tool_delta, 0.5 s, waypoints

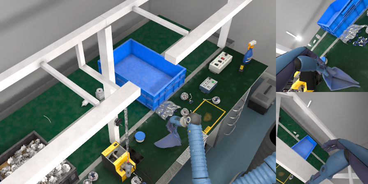R 513 720 1419, 0 100 0, -75 0 66, 116, tips 15 -27 139, 23 111 142, 6 111 142, -11 111 137. L 233 1601 1154, -13 99 0, 75 10 -65, 3, tips 11 -24 144, 17 -42 142, 5 -41 142, -10 -42 138. Camera 2543, 0 73 68, 100 0 0

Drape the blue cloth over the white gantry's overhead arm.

R500500500500500500500 L442461395521483471497t505476500i501514493m500507496r500500500
